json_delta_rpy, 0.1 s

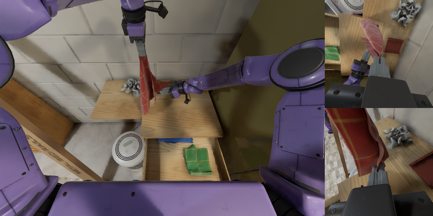R 584 -1 1056, 32 79 -53, 93 -37 2, 2. L 573 83 1300, 21 0 -98, 98 4 21, 2. Base. Head 0 54. Camera 123 0 1530, 58 0 -81, 0 -100 0

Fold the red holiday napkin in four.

{"right": {"position": {"x": -0.4, "y": -4.1, "z": 2.6}, "rotation": {"roll": -0.8, "pitch": 0.1, "yaw": 0.6}, "grip": 0.06}, "left": {"rotation": {"roll": 0.9, "pitch": 0.0, "yaw": -4.2}, "grip": 0.00}}
